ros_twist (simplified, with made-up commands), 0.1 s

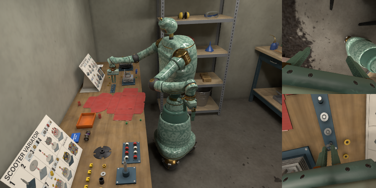R 565 -239 50, 2 1 -100, 98 -20 1, 13. L 155 573 83, 0 0 -100, 0 -100 0, 110. Base. Camera 711 1599 832, -20 -87 -46, -97 24 -4

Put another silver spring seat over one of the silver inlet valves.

right_twist: {linear: {x: -0.121, y: -0.014, z: 0.185}, angular: {x: 0.00, y: 0.00, z: 0.00}}
right_gripper: {position: 0.000}
left_twist: {linear: {x: 0.000, y: 0.000, z: 0.000}, angular: {x: 0.00, y: 0.00, z: 0.00}}
left_gripper: {position: 0.110}
cmd_vel: {linear: {x: 0.000, y: 0.000}, angular: {z: 0.00}}
